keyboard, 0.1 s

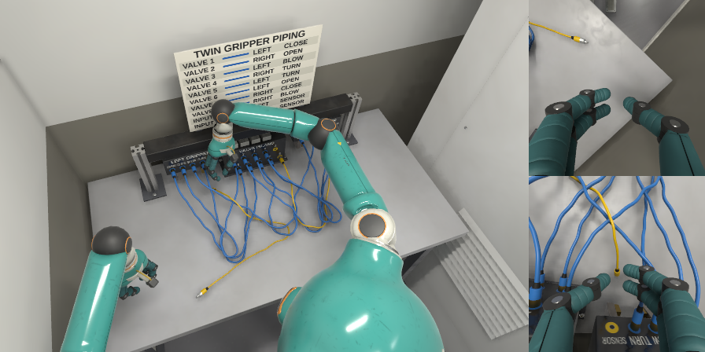R -122 1000 714, -9 97 -24, -79 -22 -58, 15, tips 0 -17 145, 12 16 146, -12 15 147. L -291 927 318, -1 100 0, -55 0 -83, 15, tips 0 17 146, 12 -16 146, -12 -15 147. Base. Camera 1128, 2 82 58, 100 -2 0

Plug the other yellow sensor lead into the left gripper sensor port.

R> f2 s2 k1 q2 x6 thumb 0 2 -1 index 0 -1 -1 middle 0 -3 -1
